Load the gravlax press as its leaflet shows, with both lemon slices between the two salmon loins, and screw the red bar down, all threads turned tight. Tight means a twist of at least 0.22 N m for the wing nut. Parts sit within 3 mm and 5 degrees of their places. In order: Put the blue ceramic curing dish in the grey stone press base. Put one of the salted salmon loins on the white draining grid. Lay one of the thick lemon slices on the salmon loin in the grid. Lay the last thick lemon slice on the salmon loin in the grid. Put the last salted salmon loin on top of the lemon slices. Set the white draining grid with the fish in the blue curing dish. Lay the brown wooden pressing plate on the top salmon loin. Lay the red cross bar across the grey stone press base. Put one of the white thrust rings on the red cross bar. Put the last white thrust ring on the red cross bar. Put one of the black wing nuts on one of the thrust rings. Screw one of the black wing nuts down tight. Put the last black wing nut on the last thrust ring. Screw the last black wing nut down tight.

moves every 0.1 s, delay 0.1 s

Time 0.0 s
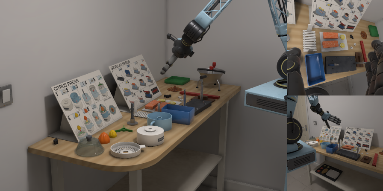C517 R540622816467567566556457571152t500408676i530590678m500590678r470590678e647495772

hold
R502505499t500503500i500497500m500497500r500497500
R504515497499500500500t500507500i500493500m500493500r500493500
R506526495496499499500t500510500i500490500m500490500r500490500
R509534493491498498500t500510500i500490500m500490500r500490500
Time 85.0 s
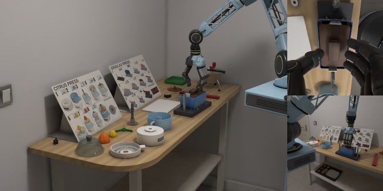C517 R578664865501600500584500446047t500463676i530533678m500533678r470533678e667524847

R522482536509522510500
R521488534508525511500
R520492533507527511500
R520494532507527512500
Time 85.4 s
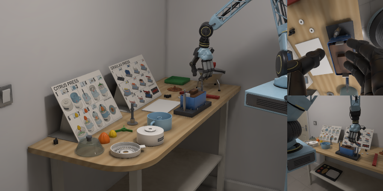C517 R587655879489598513563517424046t500464676i530533678m500534678r470533678e677514835

R519495532505527511500
R520498534502528509500
R520502536498528507500
R519504536494528504500
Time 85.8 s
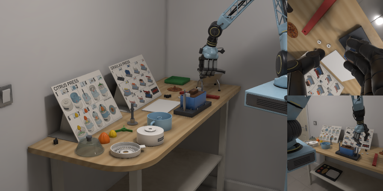C517 R595654894482595526524530407046t500464676i530533678m500534678r470533678e677509828

R519508534490528502500
R517512533488527500500
R515519532486525499500
R514526531486524497500
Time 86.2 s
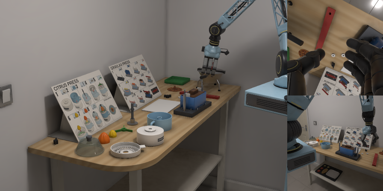C517 R603657909487597519482517403046t500464676i530533678m500534678r470533678e679515837

R513534527486520496500
R510541520487513495500
R506539513491507496500
R503531507496502497500e498527523
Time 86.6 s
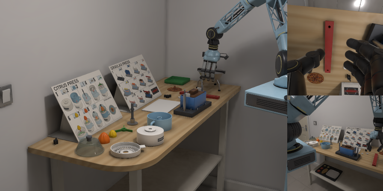C517 R609671920496600500455499411046t500464676i530533678m500534678r470533678e677531855

R501518501499500499500e504517514
R501507499
R500501500
hold
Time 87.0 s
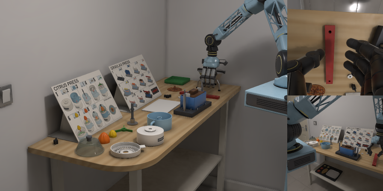C517 R610680921498600496453496412046t500464676i530533678m500534678r470533678e677539861

hold
R499509504e503511508
R496520508e504522516
R494531512e499529520
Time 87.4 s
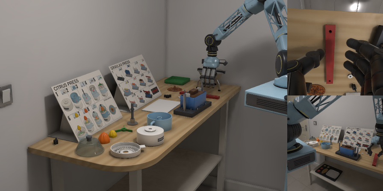C517 R610680921498600497453496412046t500464676i530533678m500534678r470533678e677540862

R493534513
R495531507
R498525502
R500517501
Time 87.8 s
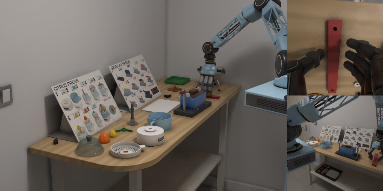C517 R607695926498600496453495412046t500464676i530533678m500534678r470533678e676552870

R500511500
R500505500
hold
hold
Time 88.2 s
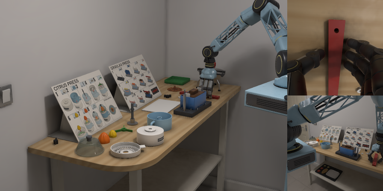C517 R607700927498600497453496412046t500465676i530533678m500534678r470533678e675555872

Rt500503500i500496500m500496500r500497500
Rt500504500i500495500m500495500r500496500
Ri500495500m500495500r500496500
Rt500504500i500495500m500495500r500496500
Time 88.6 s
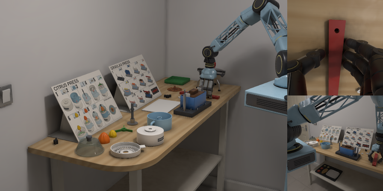C517 R607700927498600497453497412041t500466676i530530678m500530678r470531678e675555871

R499501499499500500500t500504500i500495500m500495500r500496500
Rt500504500i500495500m500495500r500496500
Rt500504500i500495500m500495500r500496500
Rt500504500i500495500m500494500r500496500
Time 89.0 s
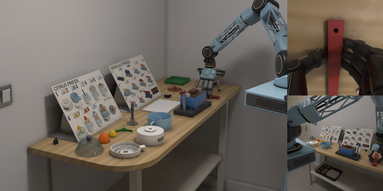C517 R607700927499600497453497412034t500468676i530525678m500526678r470527678e674555871

Rt500504501i500495500m500494500r500496501
Rt500499500i500499499m500500499r500496500
Rr500495500
Rt500505499i500497499m500496499r500498499
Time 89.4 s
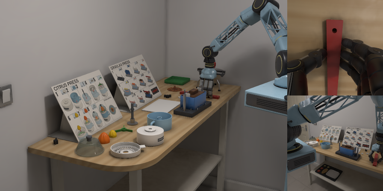C517 R607700927499600497453497412029t500470676i530522679m500522679r470523678e674555871

Rt500515496i500492498m500491498r500495498
Rt500523492i500488496m500487496r500490496
Rt500526491i500487496m500486496r500488496
hold
Rt500524491
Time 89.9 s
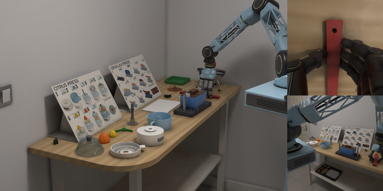C517 R607700927499600497453497412026t500471676i530520678m500521678r470521678e674555871

hold
Rm500486495
R500497498
R500488498
R499475498500498500500
R498462496500494500500
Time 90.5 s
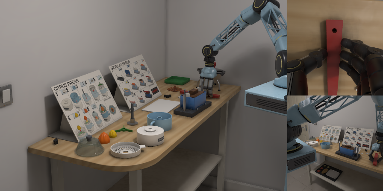C517 R607697926498600496453496412026t500471675i530520678m500520678r470521678e675554871

R497458492500488500500
R497458488500481500500
R496463485500477500500
R496469484499475500500
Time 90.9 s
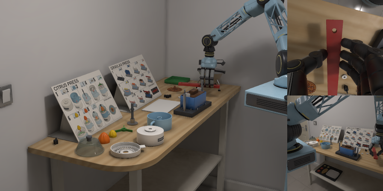C517 R606681923499600497469497405026t500471675i530520678m500520678r470521678e679544865

R495473483499475500500
R495475483499475500500
R495476480500475500500
R494478478500475500500
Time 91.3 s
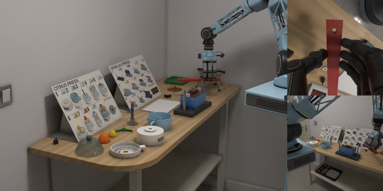C517 R604668915501600497511496401026t500471675i530520678m500520678r470521678e683538861

R493479477499476500500
R493481476499476500500
R493483475499475500500
R493484474499475500500
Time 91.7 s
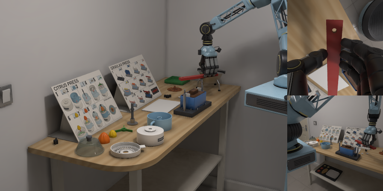C517 R601659905502600497547497412026t500471675i530520678m500520678r470521678e686533857

R492487471499475501500
R491489468499475501500
R490493462500478500500
R488498455500483500500
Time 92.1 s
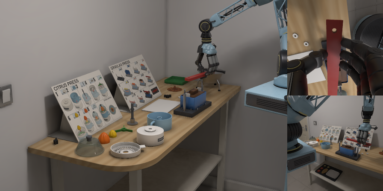C517 R597654892503600498576497435026t500471675i530520678m500520678r470521678e688530854

R488504457499490500500
R492508469499496500500
R496508483
R498504493
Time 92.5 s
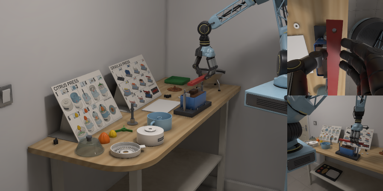C517 R593656876504600499584496446026t500471675i530520678m500520678r470521678e686526850

hold
R500500500
hold
R496501498
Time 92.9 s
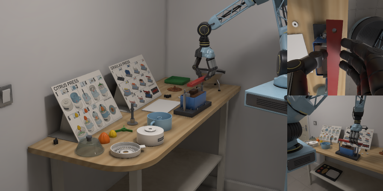C517 R593656876503600498584496445026t500471675i530520678m500520678r470521678e685526850

R488503497
R482504496
R480504496
R484505496
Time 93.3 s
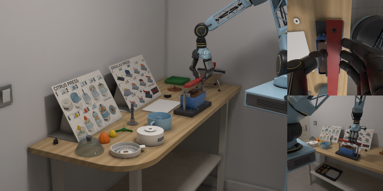C517 R588658874503600498584496445026t500471675i530520678m500520678r470521678e681528852

R491507497
R497508499
R500508500
R500511500t500523492i500487495m500485494r500489497
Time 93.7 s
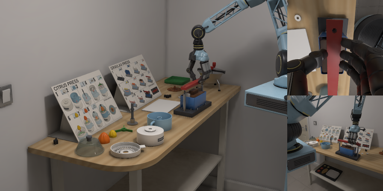C517 R584661873503600498584496445026t500471675i530520678m500520678r470521678e677530854

R500516500
R500516500
R500512500
R500507500
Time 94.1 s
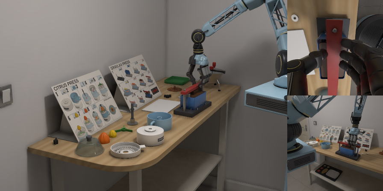C517 R584667873503600498584496445026t500471676i530520677m500520678r470521678e675533856

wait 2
Rt500512496i500494498m500492497r500495498
Rt500499500i500499500m500499500r500499500
Ri500501500m500501500r500501500
hold
Rt500500499i500501500m500501500r500501500
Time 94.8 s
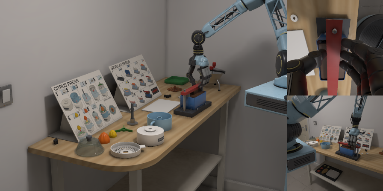C517 R584668873503600498584496445029t500469676i530521678m500522678r470522678e675534857

Rt500499500i500501500m500501500r500501500
Rt500495500i500505500m500505500r500505500
Rt500492500i500511500m500511500r500510500
Rm500509500
Rt500497500
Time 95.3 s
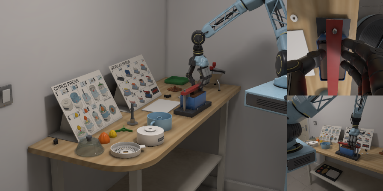C517 R584668873503600498584496445038t500465676i530526678m500527678r470527678e675534857

Rt500501500r500502500
Rt500503500
R500497500t500503500
R500490500
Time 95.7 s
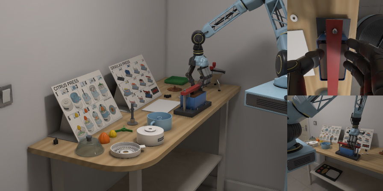C517 R584668873503600498584496445045t500463676i530533678m500532678r470533678e675534857

R500486500
R501486500
R501490500
R500495500
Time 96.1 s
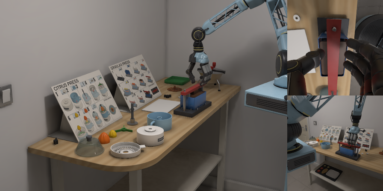C517 R584663873503600498584496445044t500465676i530533678m500532678r470533678e676531855

hold
hold
hold
Rt500498502i500505502m500503501r500505501
Rt500485505i500523504m500517504r500520503
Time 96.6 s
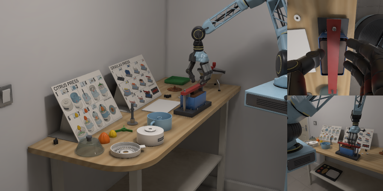C517 R584662873503600498584496445044t500465676i530533678m500532678r470533678e677531855

Rt500463505i500556499m500538504r500552501
Rt500449500i500571487m500548500r500580482
Rt500455496i500561480m500542496r500568477
Rt500473494i500540479r500534483
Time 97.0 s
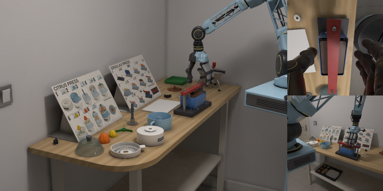C517 R584662873503600498584496445090t500444681i530570682m500558683r470567683e677531855

Rt500488496i500520486r500515488
Rr500508493
Ri500505496
R503497503t500502499m500497499
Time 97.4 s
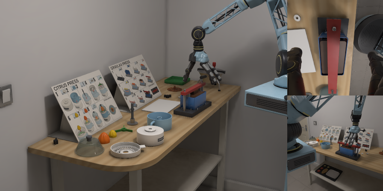C517 R584662873503600498584496445152t500408677i530622659m500590679r470621659e677531855

R509492509501499501500t500507500m500493500
R511493520504494503500t500509499m500491499
R508501532508487505500t500510499m500490499
R501511538510481506500t500509499m500490499
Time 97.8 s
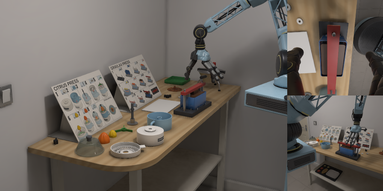C517 R587660878501600501586499448145t500414677i530625656m500583679r470625657e681530854

R495516536511477506500t500508500m500490500
R491519532511474505500t500507500m500490500
R488521530510472502500t500507500m500489500
R485522530507472499500t500507500m500488500
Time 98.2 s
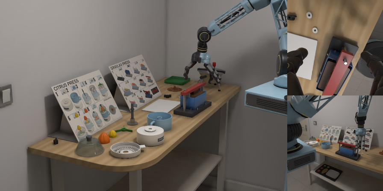C517 R585666893491599514597512480123t500424676i530625657m500571678r470625657e685535858

R481522529503472496500t500507499m500488500
R479523528500472494500t500507499m500488500
R477523528496473493500t500508499m500489500
R474522528493477492500t500509500m500489498
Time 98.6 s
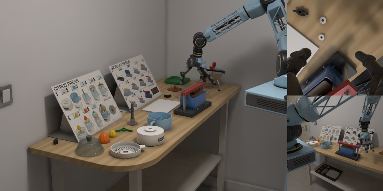C517 R579674904489598515598508518103t500431676i530625657m500558678r470625657e681550869

R470522528492483492500t500509500m500489493
R470520523493490494500t500510500m500488488
R476515516496496497500t500510500m500489485
R486508509499499499500t500509500m500490489
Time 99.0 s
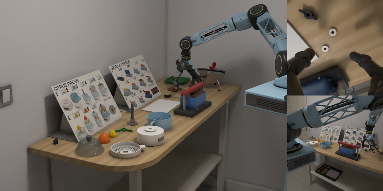C517 R568684916498600502589500546079t500440676i530625657m500543673r470625657e667572878

Rt500510496m500490494
Rt500511491m500497498
Rt500511486m500497499
Rt500511486m500497500
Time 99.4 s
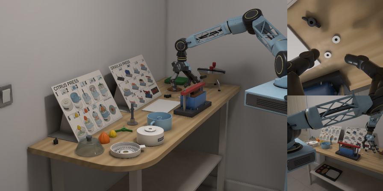C517 R563687920501600499588500548055t500452674i530625657m500530660r470625657e662576879

R499500500t500510490
Rt500508495
Rt500505500
Rt500495504i500497502m500496499r500497503
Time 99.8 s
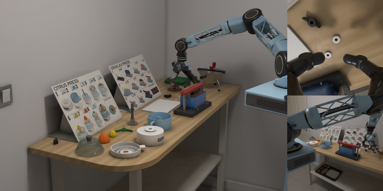C517 R563687920500600500588500548038t500466658i530625657m500527660r470625657e662576879

Rt500494502i500499500m500499500r500500501
R500506502t500498499
R499514505t500502498r500501499
R497524508m500501500
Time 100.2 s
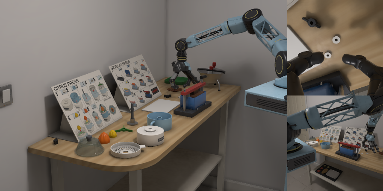C517 R563687920500600500588500548037t500464660i530623658m500525660r470624657e662577879

R496531509i500501500
R497531507t500504500
R499524504t500503499m500499499r500502498
R500515501t500503499i500494505m500497499r500499500
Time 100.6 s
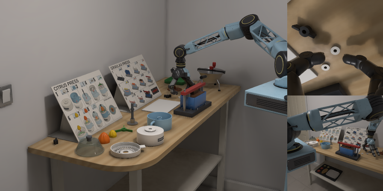C517 R562698923500600499588500548036t500467658i530625656m500526660r470622659e658586881

R500510500t500502500i500499500m500501500r500503497
R500506500t500502500i500501499r500505496
R500502500m500502501r500503497
Rr500504496
